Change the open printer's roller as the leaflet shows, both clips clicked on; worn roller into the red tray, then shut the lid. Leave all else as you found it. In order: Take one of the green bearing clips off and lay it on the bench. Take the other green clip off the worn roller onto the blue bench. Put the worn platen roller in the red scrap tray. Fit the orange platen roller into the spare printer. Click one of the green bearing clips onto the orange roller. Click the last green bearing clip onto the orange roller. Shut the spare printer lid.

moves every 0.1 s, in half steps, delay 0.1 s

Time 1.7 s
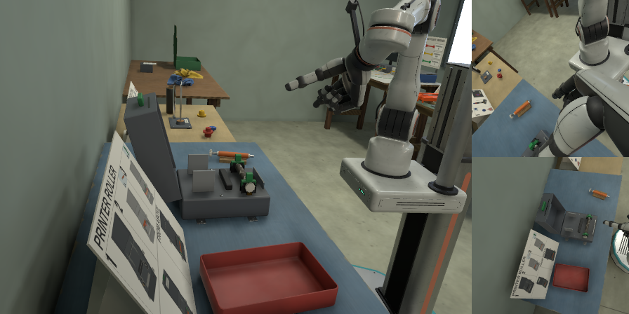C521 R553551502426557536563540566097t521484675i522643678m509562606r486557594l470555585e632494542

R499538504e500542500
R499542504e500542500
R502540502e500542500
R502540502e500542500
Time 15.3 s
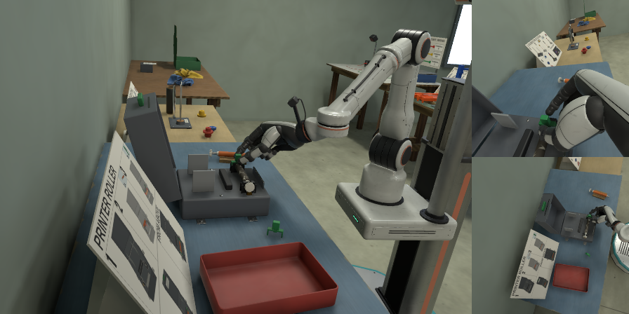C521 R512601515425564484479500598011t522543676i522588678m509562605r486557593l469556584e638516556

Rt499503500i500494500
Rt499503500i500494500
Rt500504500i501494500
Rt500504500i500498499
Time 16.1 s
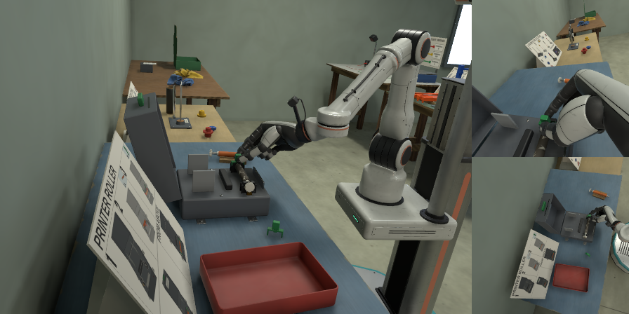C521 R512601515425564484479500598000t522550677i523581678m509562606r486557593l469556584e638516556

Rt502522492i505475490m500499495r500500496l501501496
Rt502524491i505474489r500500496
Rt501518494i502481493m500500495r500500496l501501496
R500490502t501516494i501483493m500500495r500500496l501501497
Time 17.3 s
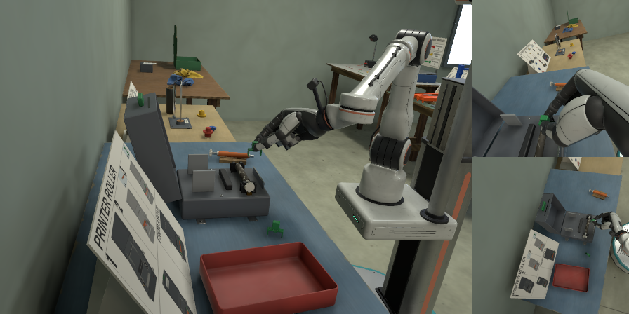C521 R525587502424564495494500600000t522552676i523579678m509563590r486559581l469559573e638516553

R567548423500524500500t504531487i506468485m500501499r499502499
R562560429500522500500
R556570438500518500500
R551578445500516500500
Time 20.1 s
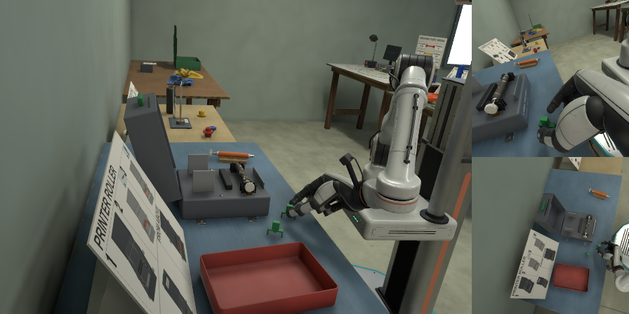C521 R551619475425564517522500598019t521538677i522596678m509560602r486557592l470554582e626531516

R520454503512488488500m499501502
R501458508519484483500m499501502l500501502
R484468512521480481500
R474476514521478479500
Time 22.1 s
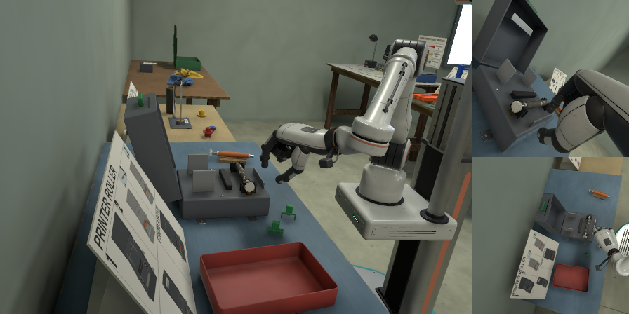C521 R533599487470587538431453554019t521538677i522596678m509562605r486558594l470555584e627523532

R476490510519478479500
R478492511519478479500
R478494511521476479500
R478494511521476481500
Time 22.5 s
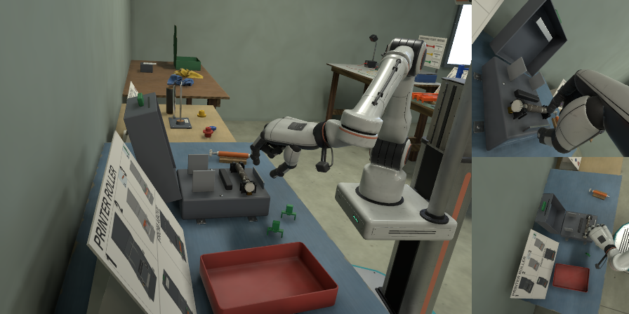C521 R528597489478585548416459534019t521538677i522596678m509562605r486558594l470555584e626522534

R476494512519478481500
R476496512519478479500
R478498511519478479500
R478500511519478481500
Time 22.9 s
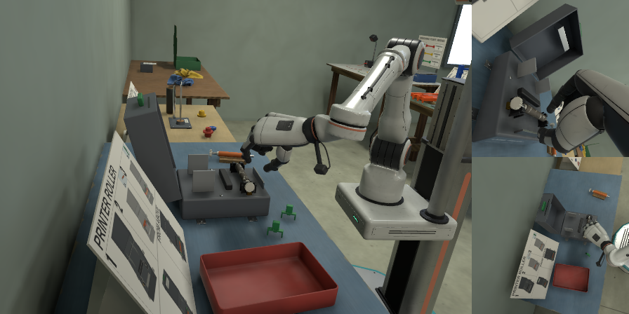C521 R523596492483579559405470513019t521538677i522596678m509562605r486558594l470555584e625522535

R478500511519478481500
R478502513519478479500
R480504511519478479500
R480506511519478481500
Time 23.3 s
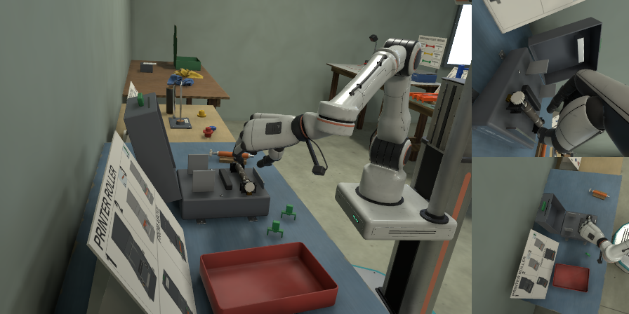C521 R518596495485572568401486493019t521538677i522596678m509562605r486558594l470555584e623523535

R480510511519478483500
R486528510512484486500
R495546507505492493500
R501550504
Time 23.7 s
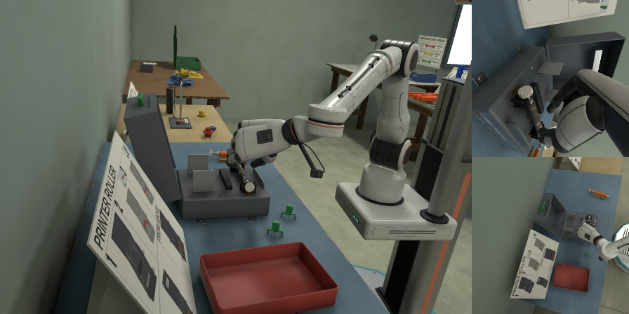C521 R514601497484565575402500479019t521538677i522596678m509562605r486558594l470555584e620524534

R502540502
R502524500
hold
R502502502500500500500
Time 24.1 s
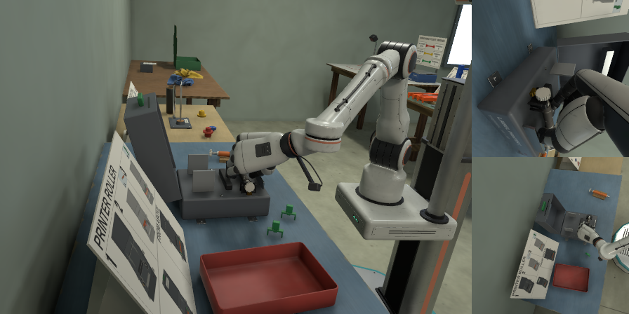C521 R514608497483564575402500479019t521538677i522594677m509562605r486558594l470555584e619525533

Ri499501501
Rt500503500
Rt500505500i500497500
Rt500505500i501495500
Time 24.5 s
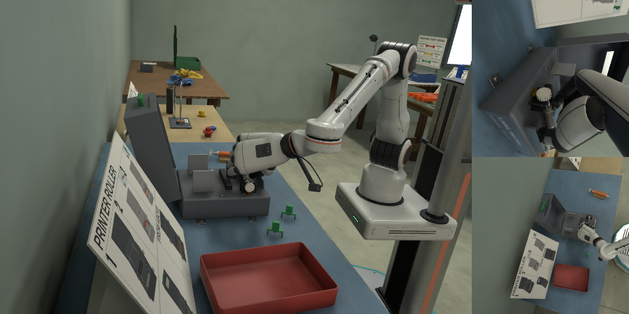C521 R514608496483564575402499479017t521540677i521594678m509562605r486558594l470555584e619525532

Rt500505500i501495500
R502498502t500505500i500495500
Rt500504500i500495500
Rt500504500i500495500
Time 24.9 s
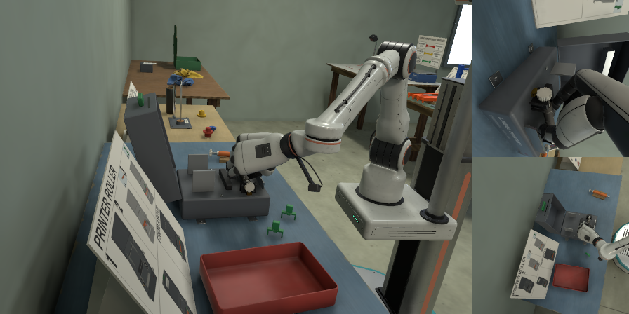C521 R514609497484564575402500479007t522546677i522588678m509562605r486558594l470555584e619525532

Rt500504500i501495500
Rt500505500i500500499
Rt500504499i500495499
Rt501512496i502486496m500500496r500500497l501501497
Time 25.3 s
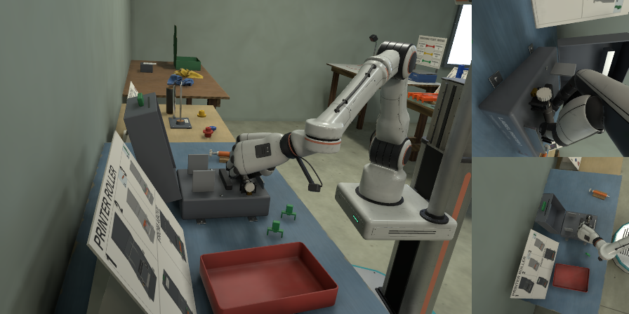C521 R514609497484564575402500479003t522549677i522586678m509562606r486558594l470555584e619525532

Rt502520492i504476492r500500496l501501496
R502494502t502524491i504475490m500500495r500500496
R502478502t502525491i504475490m500500495r500500496l501501496
R502458500i504476491r500500496
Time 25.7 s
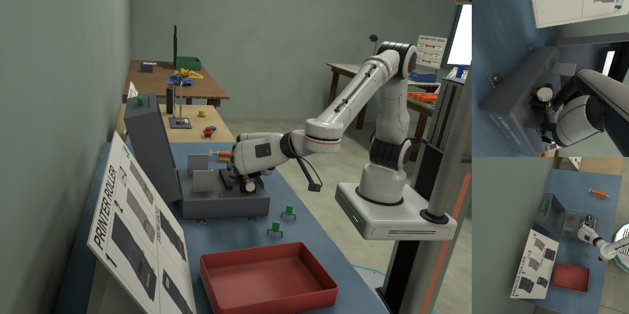C521 R514608497484564575402500479001t522550676i522583678m509562600r486558589l470556580e619525532

R504442490500496500500m500500496r500501496l500501497
R506436477500490500500m500500496r500501496l500501497
R514450452500480500500
R520472426500468500500m500500496r499501496l500501497
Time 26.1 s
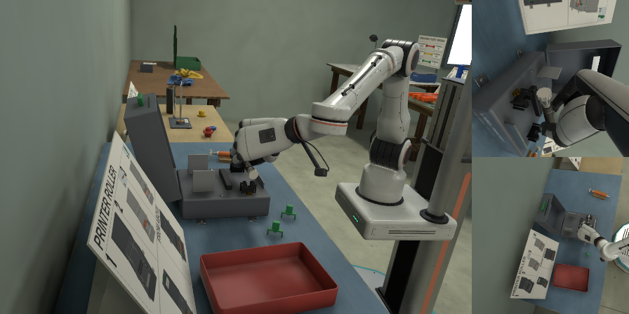C521 R515596493480564574404500473001t521551676i523583678m509563595r486558584l470558576e621523535

R522490410500462500500
R522498410498462500500m500500496r500501497l500501498
R520504412498462500500
R519506414498462500500m500501497r500502498l500501499
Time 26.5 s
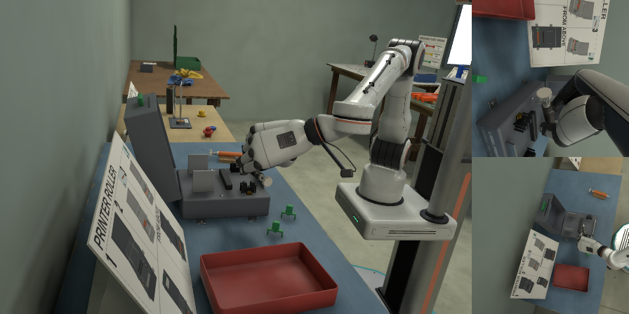C521 R518595473461564566414501448001t521551676i523583678m509563591r486559581l469559573e625522534

R521510414496460499500
R522512412496460499500
R519512414496462499500
R518516412496460499500
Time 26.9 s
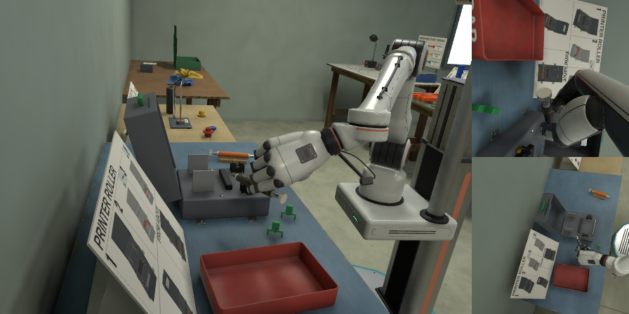C521 R521597453444564552432501426001t521551676i523583678m509564589r486561579l469560572e627523533

R519518414496460499500
R519520416498460500500
R517522414496460499500
R517526414496460499500
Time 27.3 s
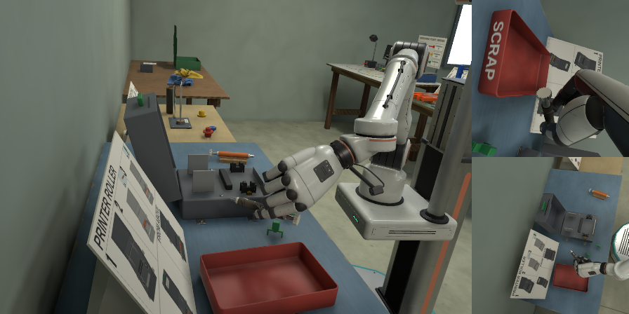C521 R524601433431564534456501410001t521551676i523583678m509564589r486561579l469560572e626524530

R517530418496462499500
R516532424496464499500t504524492
R511528441496470499500
R506520460498478500500
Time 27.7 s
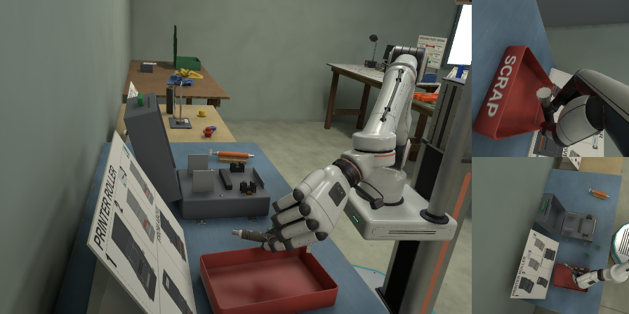C521 R528608414425564515481501402001t522551676i523583678m509564589r486561579l469560572e624527524

R503508480498488500500
hold
hold
hold
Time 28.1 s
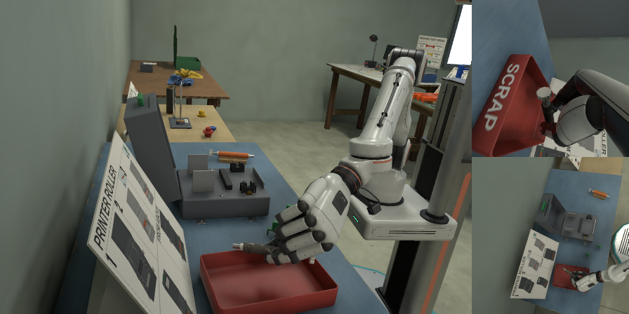C521 R528610409424564509488501401001t522551676i523583678m509564589r486561579l469560572e623528522

R501518504498498500500
R501536504
R501550504500496498500
R503550505
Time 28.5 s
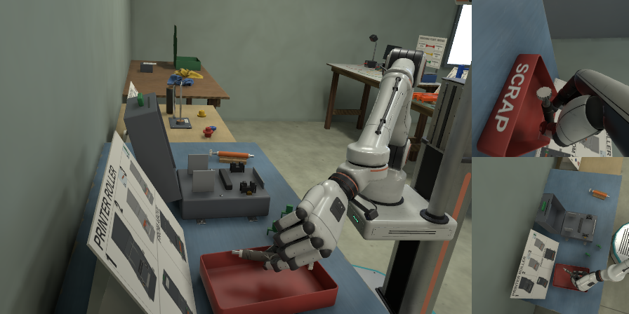C521 R528615409424564508490500401001t522551676i523583678m509564589r486561579l469560572e622529522

R503542507
R501528504
R502510502
R502500502
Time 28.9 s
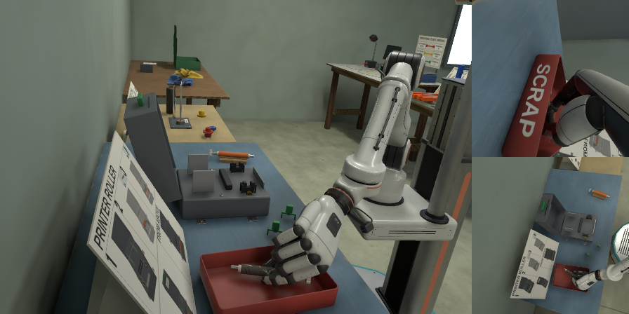C521 R528624410424565507491500400001t522551676i523583678m509564589r486561579l469560572e620530519

R502498502
hold
Rt502518494i503482494
Rt501506498i501494498
Rt500499500i500501500
Rt500499500
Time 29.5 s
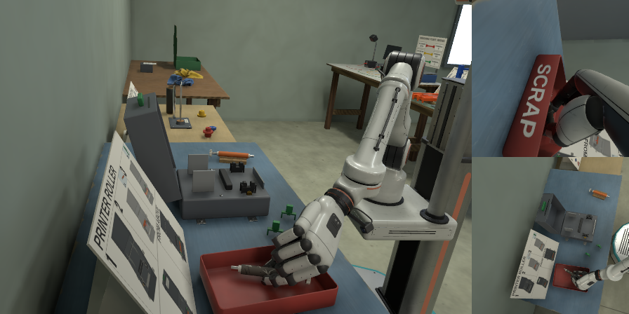C521 R528624410424565507491500400002t522550676i523583678m509564589r486561579l469560572e620530519

Rt500499500i500502500
Rt500498500i500502500
Rt500495500i499506500m500499502r500499502l500499502
Rt499489500i498512500m500500503r500496505l500500504
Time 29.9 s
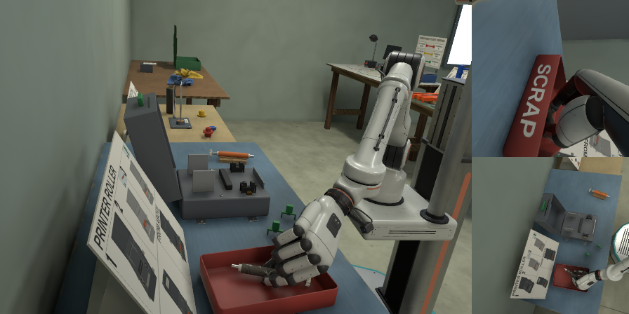C521 R528624410424565507491500400006t522547677i523585678m509564589r486561579l469560572e620530519

Ri498511500m500498510r500497509l500498505
Rt499495500i499505500m500499507r500499506l501497508
Ri500499500m500497507r500500504
Rm500498505r500500503l501500502
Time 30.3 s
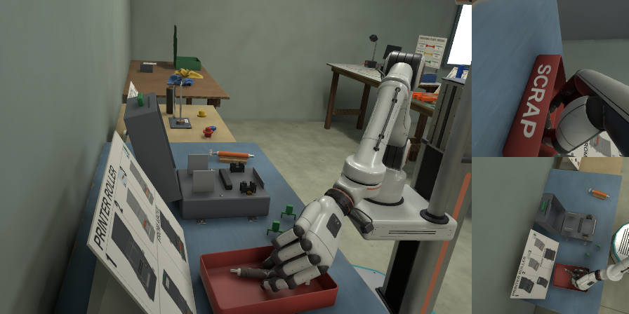C521 R528624410424565507491500400021t521537677i521598678m509562597r486557588l469557579e620531519

Rm500499505r500500503l501500502
Rr500500503
Rm500501502r500500503
Rm499501502l500499501
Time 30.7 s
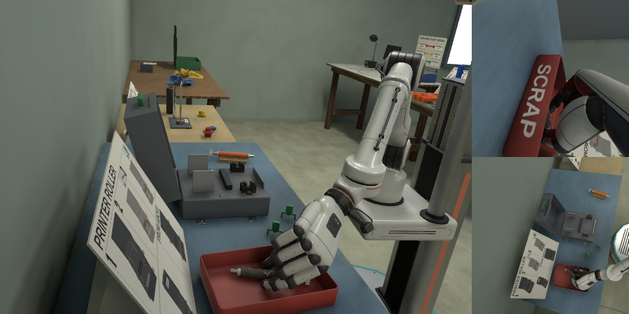C521 R528624410424565507491500400019t521537677i521596678m509560602r486557591l470556583e620531519

R502496502l500499501
R500482502m500501502
R500466502m500502502
R502446502
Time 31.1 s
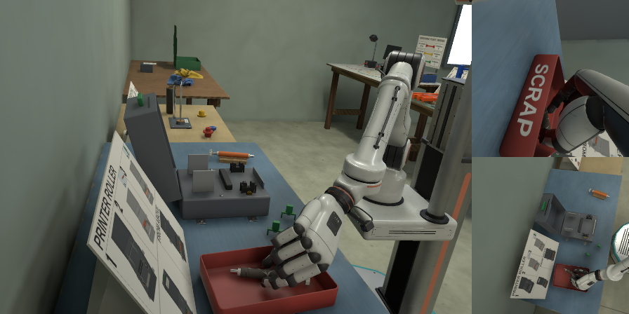C521 R528621410424565507491500400020t521537677i522596678m509561605r486557593l469555584e621530520

R502440502
R500446500
R500460500
R502480502500500502500
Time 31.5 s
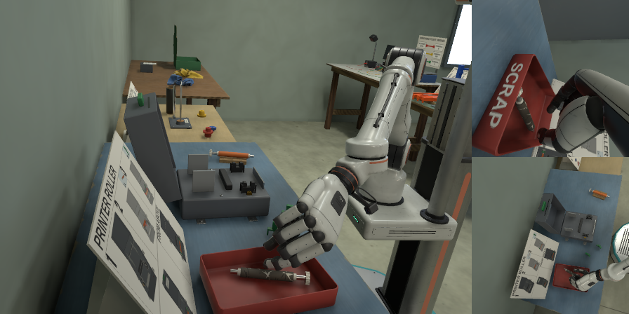C521 R528610410424565507491500400020t521537677i522596678m509562606r486557593l469555584e622528523

R502490502
hold
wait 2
Rt500495502i500508502m500500506
Rt500479503i502521503m498507531
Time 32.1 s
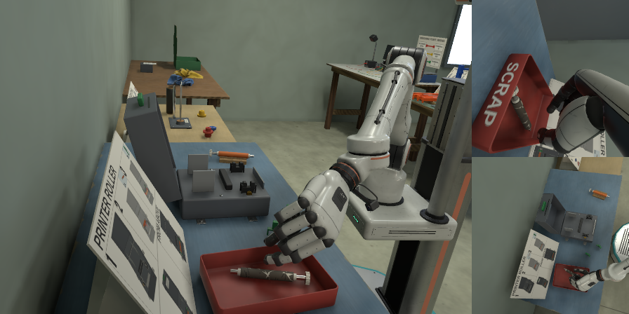C521 R528609410424564507491500400020t521537677i522596678m509562606r486557593l469555584e623527524

Rt500463501i506538501m498539561
Rt500457497i506540497m499571561
Rt500469496i507528496m502569535
Ri507513497m502546508
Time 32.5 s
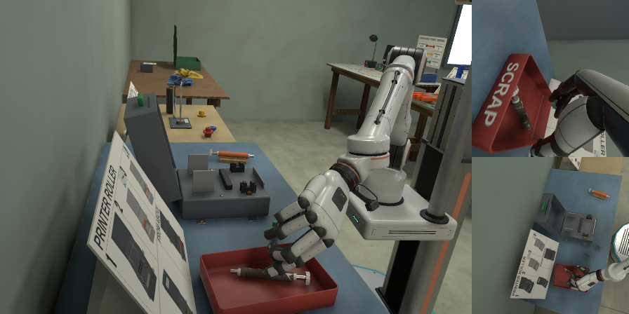C521 R528609410424564507491500400097t521500679i527635680m507601670r486557593l469555584e623527524

Rm501521500
hold
hold
R500490514496506499500t500507502i500497501m500498500
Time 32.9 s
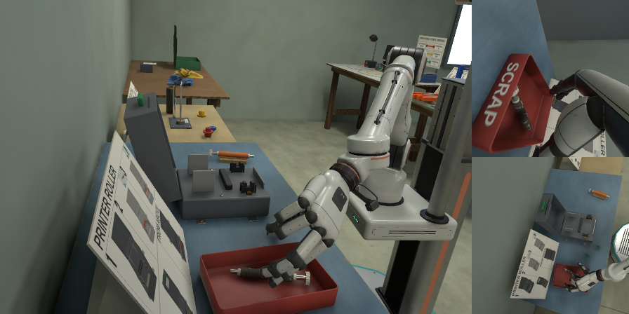C521 R528609410423564507491500400136t521485675i534648677m509648678r486557593l469555584e623527524

R497480530494514499500t500512501i500492501m500492499
R495468546490522500500t500514501i500488501m500489500
R493462558488528502500t500510500i500490500m500488500
R492454566486532502500t500510499i500491499m500488500
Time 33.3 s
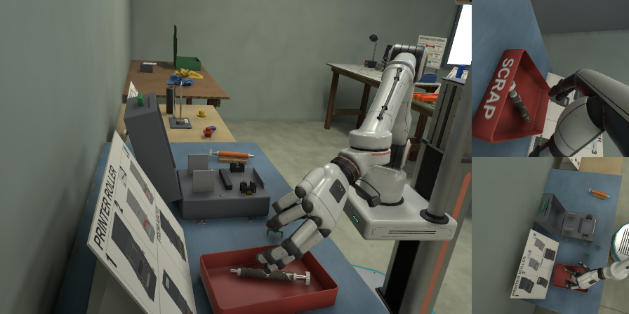C521 R527605415425565511482495402121t521497677i534639679m509641678r486557593l469555584e625525527

R492454568486536502500t500511500i500490500m500488500
R492458568486536502500t500511500i500489500m500488500
R492462568488536502500t500512500i500488500m500488500
R490466567488536502500t500510500i500489500m500488500
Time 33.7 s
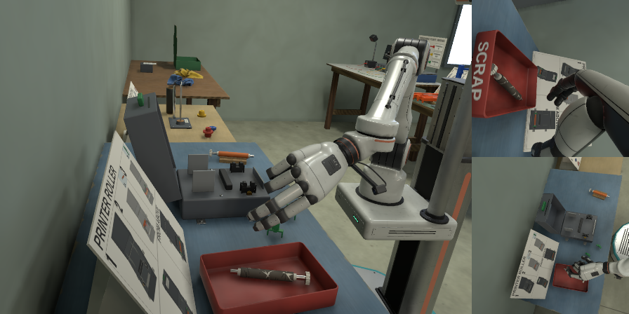C521 R525596430428566521458483411093t521511677i534625678m508625678r486557593l469555584e629522534

R490470567488536502500t500509500i500489500m500488500
R491474569488536502500t500509500i500488500m500488500
R491476569488536502500t500509500i500488500m500488500
R489480569486536500500t500509500i500487500m501488500
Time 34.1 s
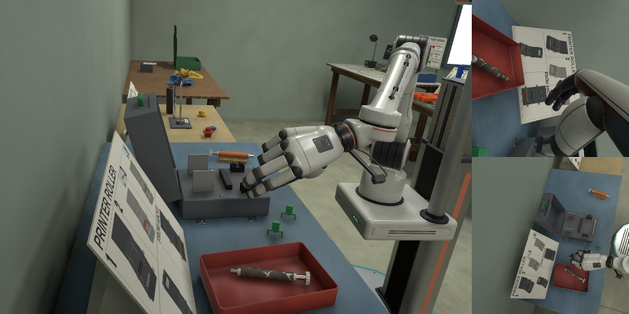C521 R523590445434569531438473427065t521523677i534610678m508609678r486557593l469555584e632520539

R489484569486536500500t500509500i500488500m501489500
R489488571488536502500t500510500i500494500m500495500
R489488571488536502500t501502499i500497499m500498499
R489490569488536502500t501509498i499494498m499494498r500500498l501500498
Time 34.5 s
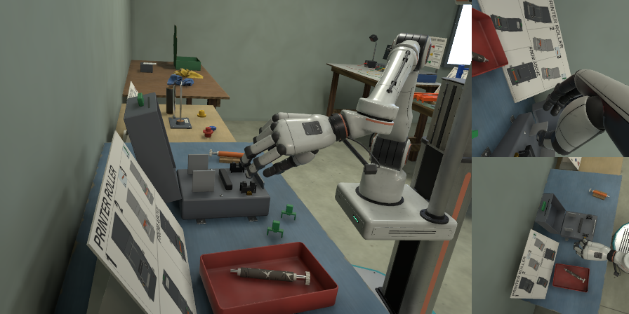C521 R522587460443573538421465449039t521535677i534595678m509595678r486557593l469555584e633519542

R489492571488536502500t500502500i500499500m500499500r500500501l501500500
R489494571486536500500t500507499i500497500m500498500r500500499l501500499
R489494571486536500500t501514497i499494499m500494498r500501496l500501497
R489496571488536502500t500498501i500502501m500501501r500500501l500500501
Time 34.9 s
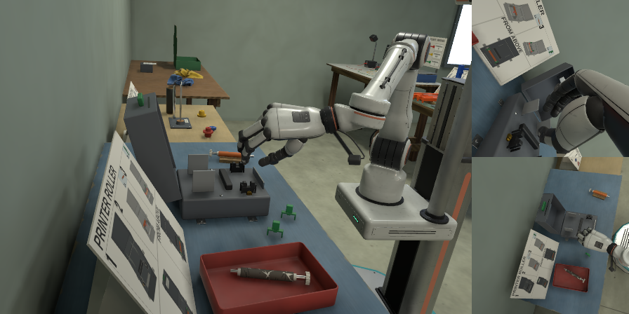C521 R520585475453577543412460475031t522540676i533592678m509593677r486557593l470555584e633518544

R489498571488534502500i501504501
R489498571486534500500t499491502i501505501
R489498571486536500500m500502500
R489500571486536500500
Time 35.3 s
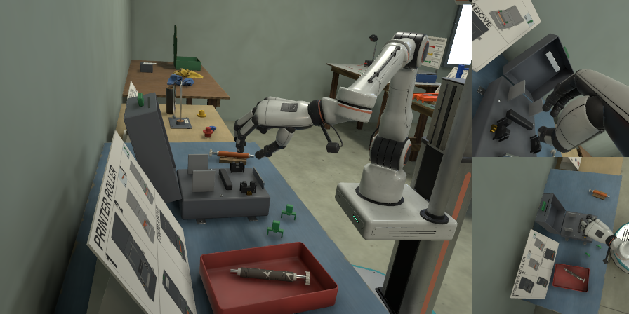C521 R518585490464582544409458503033t521539677i534594678m509593678r486557594l470555584e632518546

R489502571488536500500
R491504573488536502500
R491504573486534502500
R489504573486534502500
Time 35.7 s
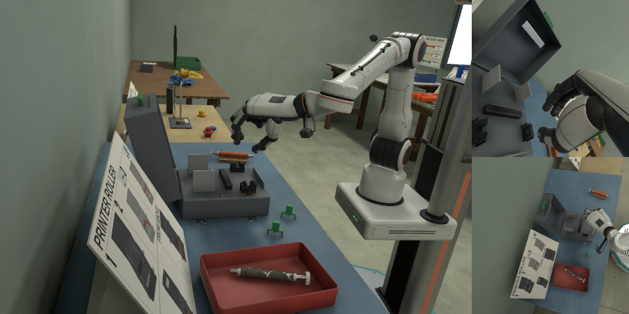C521 R516586506475587542414460531034t521539676i534594678m509594678r486557594l470555585e630518547

R489506573486534500500
R489510573486536500500
R490510575486536500500
R490512575488534502500
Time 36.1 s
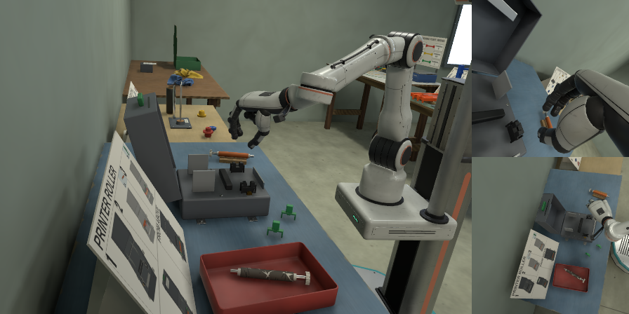C521 R514588521485592537425465557034t521539676i534594678m509594678r486557594l470555585e628518548

R491514573488534502500
R493520574486534502500
R490522575486534502500
R491524573486534500500
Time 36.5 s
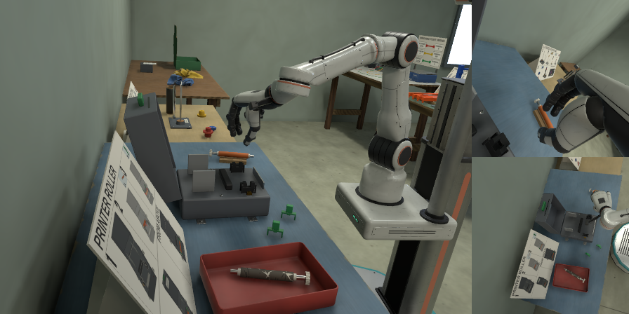C521 R512592536492595529443472578034t521539676i534594678m509594678r486557594l470555585e625519550

R493528574486534500500
R492534576486534502500
R493536574486534502500
R493540574486534502500
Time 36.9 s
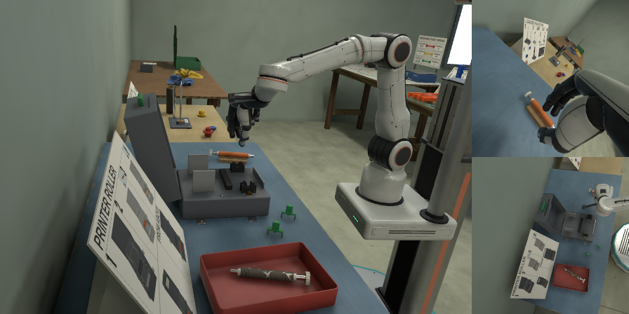C521 R510599551498598518465482592034t521539677i534594678m509594678r486557594l470555585e620520552

R493544574486534502500
R493544572488532502500
R494540566488530500500
R496530550490524500500
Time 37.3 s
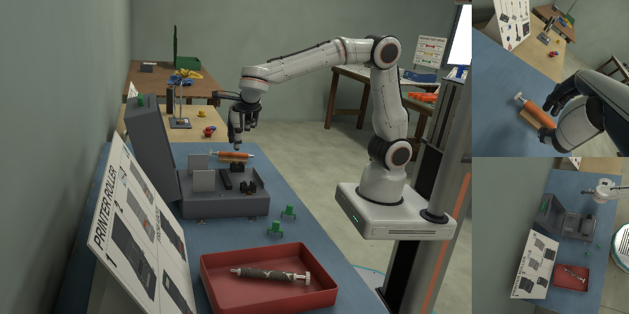C521 R508608567500600507490493599034t521539677i534594678m509594678r486557594l470555585e613522555

R498520536494516501500
R501510518498508502500
hold
R502498500502500500500
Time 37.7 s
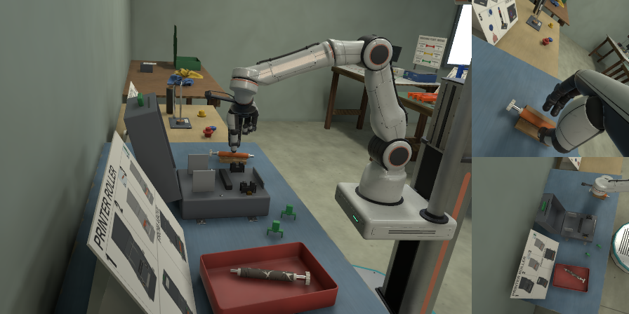C521 R507614574500600501503499600034t521539677i534594678m509594678r486557594l470555585e609523557

hold
hold
R504504501
R504508501
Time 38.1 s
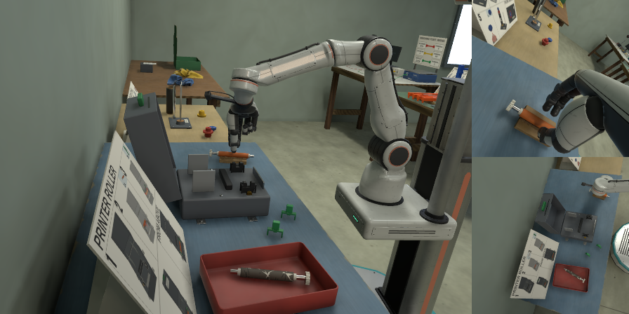C521 R507614574500600501503499600034t521539677i534594678m509594678r486557594l470555585e609523557

R504510503
R506508503
R506510503
R502508500
